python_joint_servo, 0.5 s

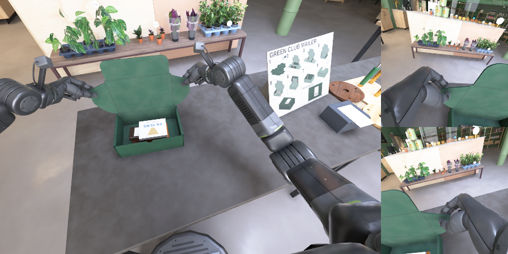R joints 48 20 -29 91 33 -65 67, 639 -89 197, 24 67 -71, 94 -33 0, 0, tips 15 39 124, 23 51 124, 6 54 125, -10 40 63, -21 39 57. L joints 65 56 -63 92 58 -41 79, 627 244 196, 29 -65 -71, -91 -40 0, 0, tips 15 -38 124, 23 -51 124, 6 -54 125, -10 -40 64, -21 -39 58. Torso joints 290. Base. Head -10 48. Camera 91 -13 596, 63 -12 -77, -17 -98 1
right.servo_j([0.837, 0.358, -0.512, 1.583, 0.573, -1.142, 1.175])
right.gripper.move(0.000)
right.move_thumb(0.015, 0.039, 0.124)
right.move_index(0.023, 0.051, 0.124)
right.move_middle(0.006, 0.054, 0.125)
right.move_ring(-0.010, 0.040, 0.063)
right.move_little(-0.021, 0.039, 0.057)
left.servo_j([1.141, 0.969, -1.102, 1.610, 1.017, -0.713, 1.386])
left.gripper.move(0.000)
left.move_thumb(0.015, -0.038, 0.124)
left.move_index(0.023, -0.051, 0.124)
left.move_middle(0.006, -0.054, 0.125)
left.move_ring(-0.010, -0.040, 0.064)
left.move_little(-0.021, -0.039, 0.058)
torso.move(0.290)
base.move(0.000, 0.000, 0.000)
head.move(-0.175, 0.838)

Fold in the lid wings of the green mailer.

right.servo_j([0.707, 0.283, -0.546, 1.829, 0.152, -1.325, 1.578])
right.move_thumb(0.017, 0.054, 0.118)
right.move_index(0.022, 0.045, 0.122)
right.move_middle(0.006, 0.045, 0.121)
right.move_ring(-0.010, 0.040, 0.060)
right.move_little(-0.021, 0.040, 0.054)
left.servo_j([0.995, 0.974, -1.019, 1.909, 0.499, -0.997, 2.023])
left.move_thumb(0.016, -0.053, 0.118)
left.move_index(0.022, -0.046, 0.122)
left.move_middle(0.006, -0.045, 0.120)
left.move_ring(-0.010, -0.040, 0.059)
left.move_little(-0.021, -0.039, 0.054)
